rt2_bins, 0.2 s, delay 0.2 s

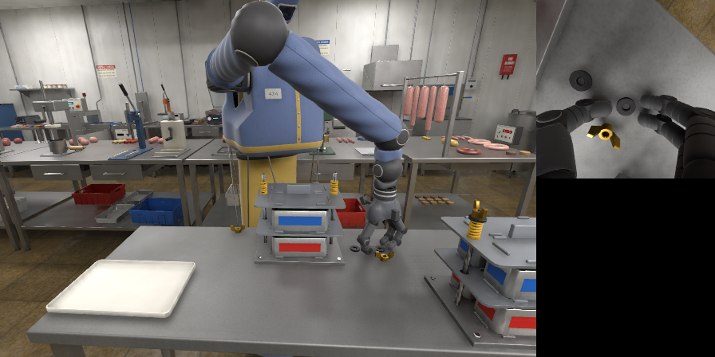R 632 143 3, -1 3 -100, -17 98 3, 38, tips 0 -31 158, 15 30 160, -15 30 160. Base. Camera 1241 -381 485, -92 25 -31, 27 96 -2

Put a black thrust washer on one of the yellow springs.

0 128 128 128 128 128 128 208 128 130 128 128 126 128 128 126 128 128 128 128
